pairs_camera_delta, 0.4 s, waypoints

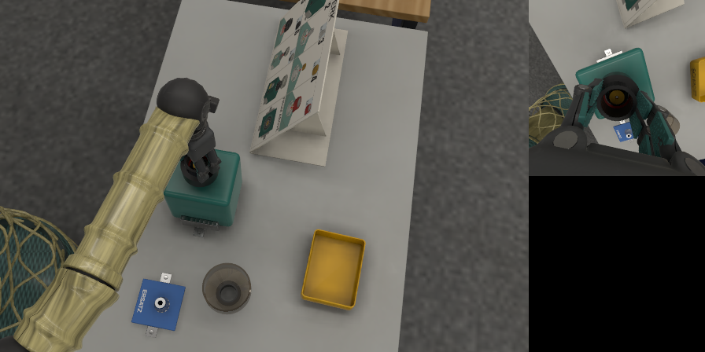R -137 -33 1152, 0 39 92, 67 68 -28, 55. Camera 1275, 0 -39 -92

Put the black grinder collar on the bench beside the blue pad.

position x=+1 y=+0 z=+0 rotation rx=+0.2 ry=-18.3 rz=-44.8 grip=-10
